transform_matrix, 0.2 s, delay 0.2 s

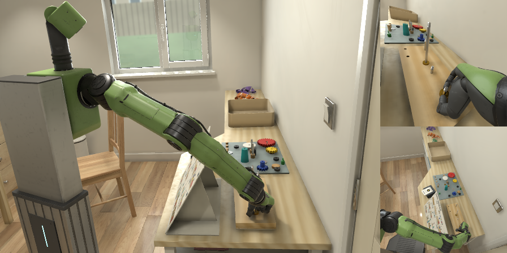R 241 -640 30, 14 29 -95, 89 -45 0, 9, tips 17 30 107, 18 62 109, 6 45 63, -10 43 56. Base. Camera -762 -937 737, 83 45 -32, 46 -89 -6
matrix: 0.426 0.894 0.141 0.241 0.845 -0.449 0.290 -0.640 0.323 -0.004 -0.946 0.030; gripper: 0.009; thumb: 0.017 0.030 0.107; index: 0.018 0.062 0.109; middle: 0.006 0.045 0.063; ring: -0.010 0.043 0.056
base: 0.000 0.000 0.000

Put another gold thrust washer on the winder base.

matrix: 0.425 0.894 0.140 0.241 0.845 -0.447 0.292 -0.640 0.324 -0.006 -0.946 0.030; gripper: 0.014; thumb: 0.017 0.025 0.107; index: 0.017 0.066 0.109; middle: 0.006 0.045 0.064
